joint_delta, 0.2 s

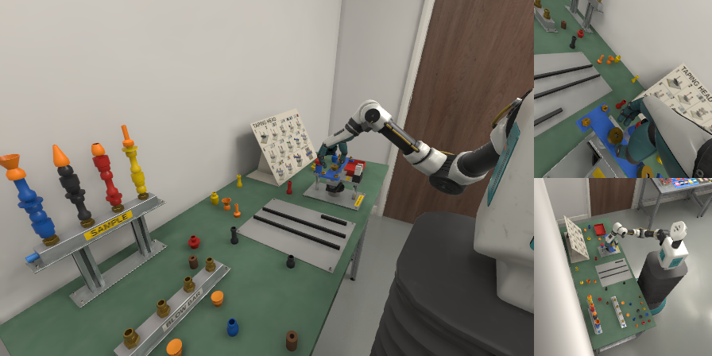R joints 19 41 116 55 -90 -6, 480 -333 151, 0 0 -100, 88 47 0, 36, tips 8 21 124, 24 72 125, 6 72 125, -10 40 66, -21 39 59. Torso joints 378. Base. Camera 132 458 510, 58 -68 -44, -77 -64 -1

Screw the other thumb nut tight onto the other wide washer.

R496497508498498508504t511496501i500500500m500500500r500500500l500500500 B500500500
